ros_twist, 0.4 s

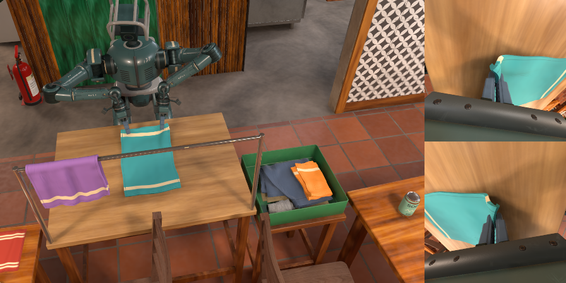R 411 -85 843, 41 17 -90, -91 0 -42, 5. L 409 91 842, 40 -16 -90, 91 0 40, 5. Base. Camera 1994 3 2242, -70 16 -69, 21 98 1

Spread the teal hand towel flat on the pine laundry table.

right_twist: {linear: {x: -0.041, y: 0.000, z: -0.035}, angular: {x: 0.00, y: 0.12, z: -0.01}}
right_gripper: {position: 0.000}
left_twist: {linear: {x: -0.040, y: 0.000, z: -0.034}, angular: {x: 0.01, y: 0.11, z: 0.00}}
left_gripper: {position: 0.000}
cmd_vel: {linear: {x: 0.000, y: 0.000}, angular: {z: 0.000}}
